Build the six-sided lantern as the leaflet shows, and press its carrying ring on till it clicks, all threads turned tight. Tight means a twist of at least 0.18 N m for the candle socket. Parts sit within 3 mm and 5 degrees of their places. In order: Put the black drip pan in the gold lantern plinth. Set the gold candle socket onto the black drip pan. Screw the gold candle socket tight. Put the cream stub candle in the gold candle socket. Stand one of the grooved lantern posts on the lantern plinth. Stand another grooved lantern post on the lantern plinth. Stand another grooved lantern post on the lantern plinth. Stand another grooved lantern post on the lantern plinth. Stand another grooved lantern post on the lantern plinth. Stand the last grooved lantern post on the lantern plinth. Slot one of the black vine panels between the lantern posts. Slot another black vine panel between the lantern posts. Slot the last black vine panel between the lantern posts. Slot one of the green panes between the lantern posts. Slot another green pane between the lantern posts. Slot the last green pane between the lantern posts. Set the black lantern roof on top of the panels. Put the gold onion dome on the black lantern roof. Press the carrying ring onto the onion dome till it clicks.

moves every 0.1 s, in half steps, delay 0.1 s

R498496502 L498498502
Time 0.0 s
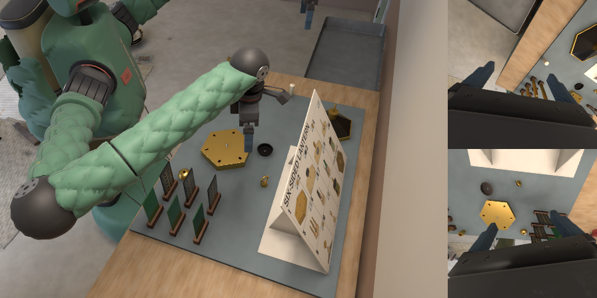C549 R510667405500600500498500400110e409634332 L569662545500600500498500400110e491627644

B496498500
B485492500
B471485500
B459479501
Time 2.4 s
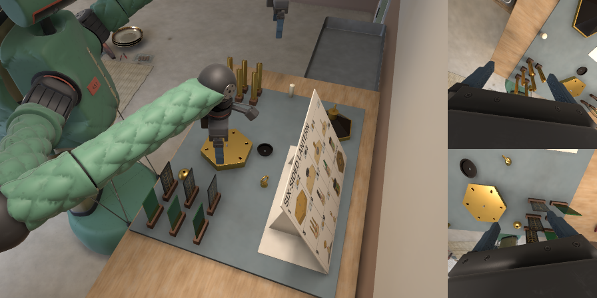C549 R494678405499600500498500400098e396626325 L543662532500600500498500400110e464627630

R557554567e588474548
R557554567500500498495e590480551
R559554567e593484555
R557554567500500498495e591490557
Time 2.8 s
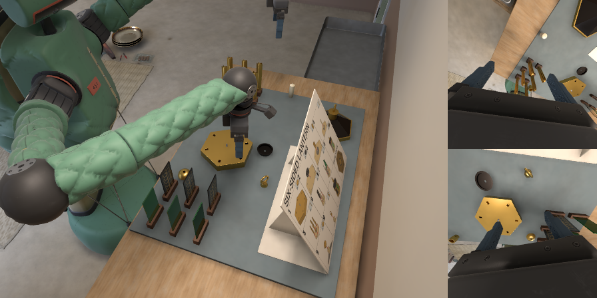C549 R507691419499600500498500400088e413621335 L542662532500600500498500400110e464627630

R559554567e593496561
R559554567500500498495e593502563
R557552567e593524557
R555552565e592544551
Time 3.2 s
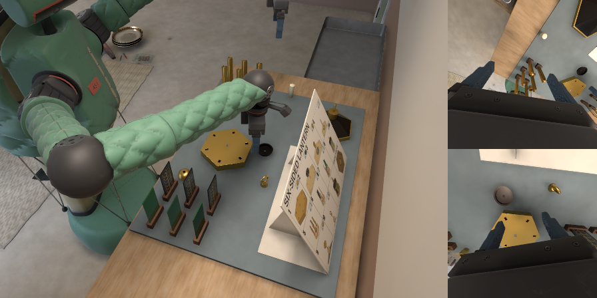C549 R520703433500600499498499400078e431621347 L542662532500600500498500400110e464627630

R542540548
R528526533
R513512519
R504500506500500500497
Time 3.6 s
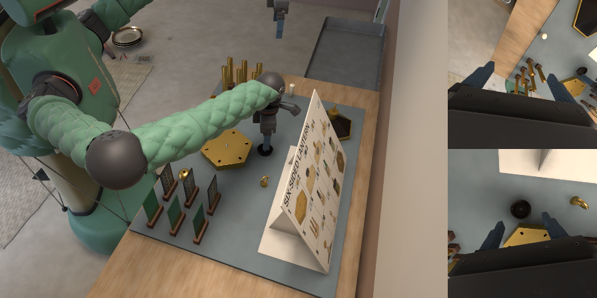C549 R527710441500600500498500400078e440626353 L542662532500600500498500400110e464626630

R498496500500500500497
R498496502500500500497
hold
hold
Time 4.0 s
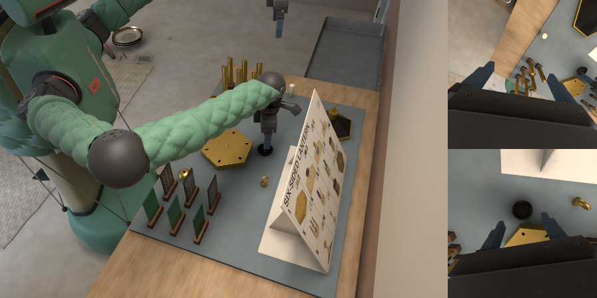C549 R527710441500600500498500400075e440626353 L542662532500600500498500400110e464626630

hold
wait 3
R496494500
R494494500
R496494502
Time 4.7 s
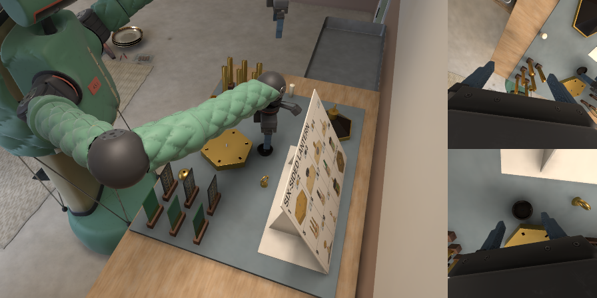C549 R527710441500600500498500400075e440626353 L542662532500600500498500400110e464626630

hold
hold
R500518502
R500540502
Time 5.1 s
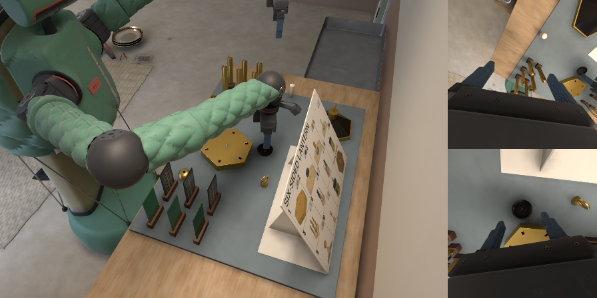C549 R527710441500600500498500400075e440626353 L542662532500600500498500400110e464626630

R500552502
R498552502502500498500e522526509
R498548502
R498538502
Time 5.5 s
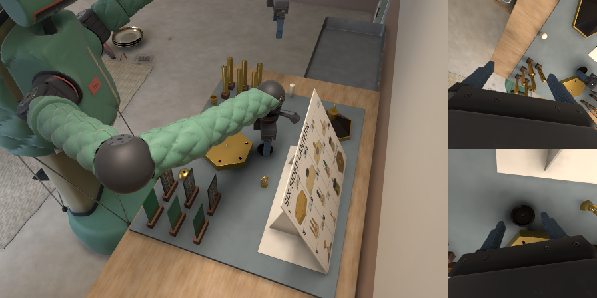C549 R527720441500600500498500400075e442630353 L542662532500600500498500400110e464627630

R498518502
R498504500
R498498500
R498498500498500500460
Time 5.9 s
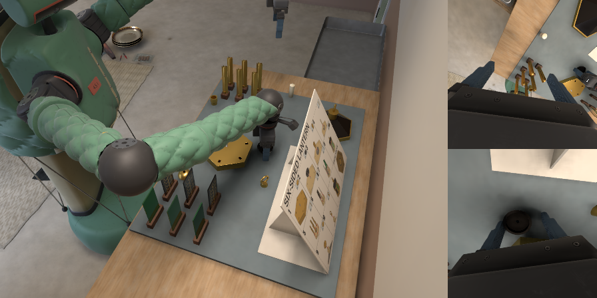C549 R527726441500600501498501400075e443632353 L542662532500600500498500400110e464627630

R498498502498500500460
R498496502500500500460
R498496500500500500460
R498496500500500500490
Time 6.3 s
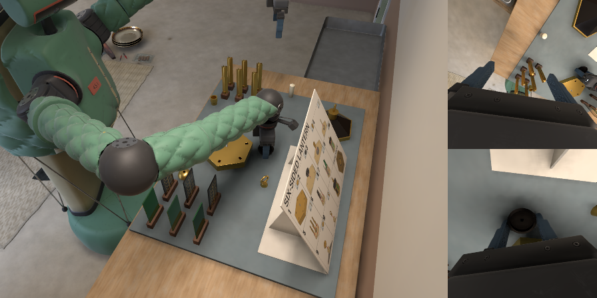C549 R527726441500600500498500400054e443632353 L542662532500600500498500400110e464627630

R498496502500500500490
R498496502500500500490
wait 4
R498474502
R494448502
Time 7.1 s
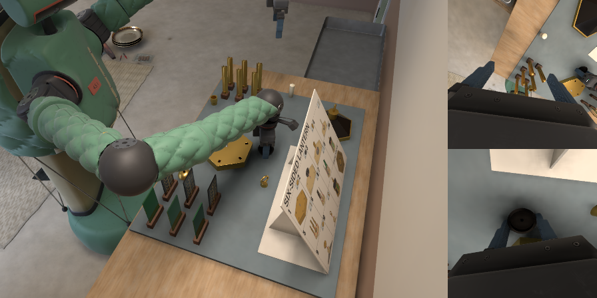C549 R527724441500600500498500400054e443632353 L542662532500600500498500400110e464627630

R478422501e486472499
R458410502e474466493
R432416505e465470482
R412438504e461482476
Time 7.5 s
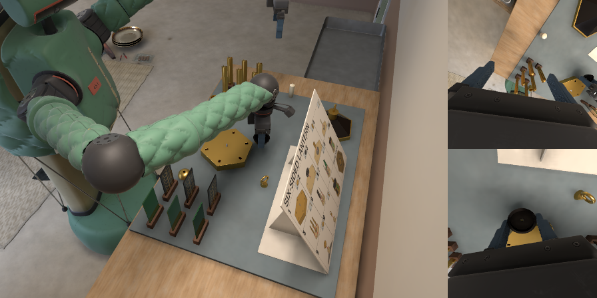C549 R519708441501600500498500400054e435624349 L542662532500600500498500400110e464626630

R402456503e457490470
R398474503e459498470
R410508503e473510475
R428542504e491520484
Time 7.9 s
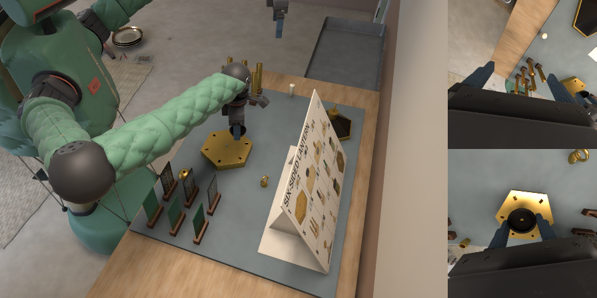C549 R499703442501600500498500400054e424623341 L542662532500600500498500400110e464626630

R458556502e508526494
R486546501e518520503
R496524504
hold
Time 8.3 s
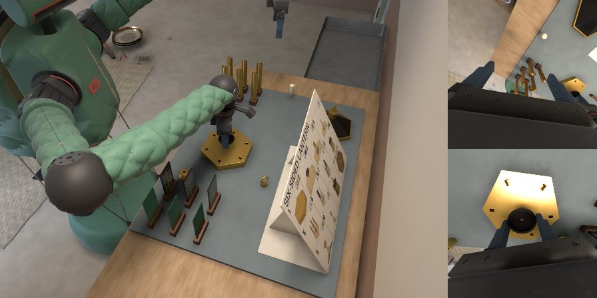C549 R493713442500600500498500400054e425626340 L543662532500600500498500400110e464626630

R496498502
hold
hold
R500504502
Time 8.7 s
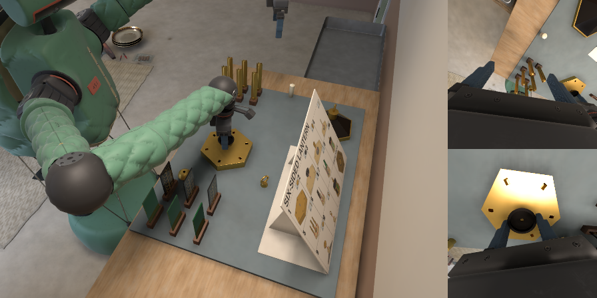C549 R493713442500600500498500400054e424627340 L542662532500600500498500400110e464626630

R500510502
R498510502
R498506502
R498506502
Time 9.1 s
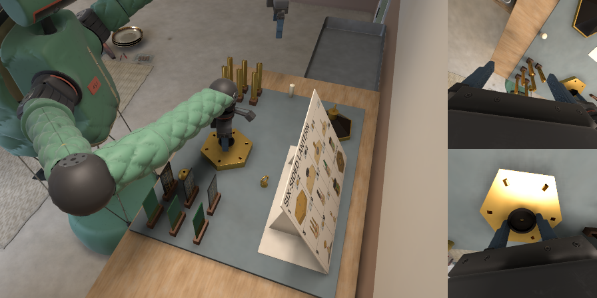C549 R493716442500600500498500400054e425628340 L542662532500600500498500400110e464626630

R498506502
hold
hold
hold
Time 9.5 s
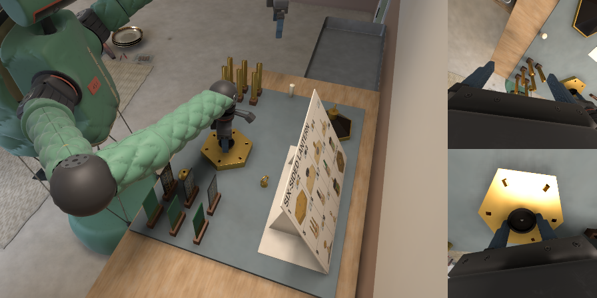C549 R493717442500600500498500400054e426628340 L542662532500600500498500400110e464626630

R498504502
R498512502
hold
hold
hold
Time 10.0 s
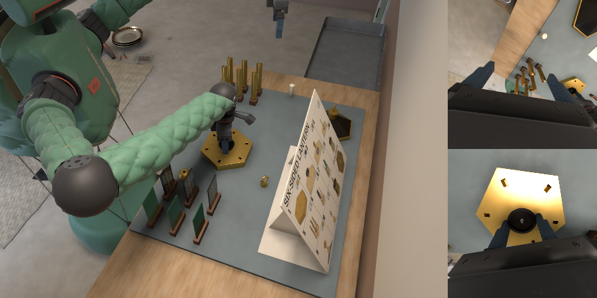C549 R493719442500600500498500400054e426629340 L542662532500600500498500400110e464626630

R498498502500500500518
hold
hold
hold
R498496502
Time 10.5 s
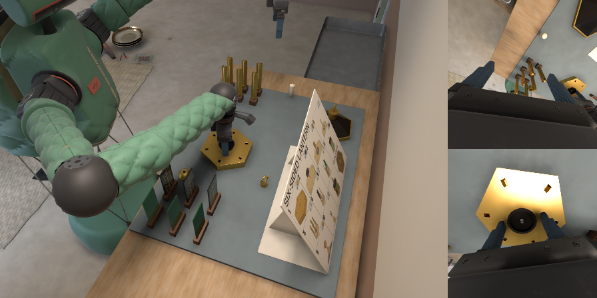C549 R493719442500600500498500400072e426629340 L542662532500600500498500400110e464626630

hold
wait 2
R498474502 L496476502
R496450500e496482506 L490456499500498500492
R488422491e480474499 L465452488500488500500
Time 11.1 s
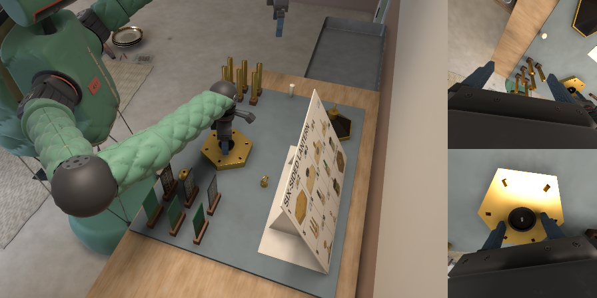C549 R493714442500600500498500400072e425627340 L542658532500600500498500400110e464625630

R477408481500502500500e465478488 L439468477500476500484
R460410464500504500500 L425504470500472500500
R444424451498504500500 L420538468500470500491e497506510
R435442441498506500500 L420558468500468500500e497508512
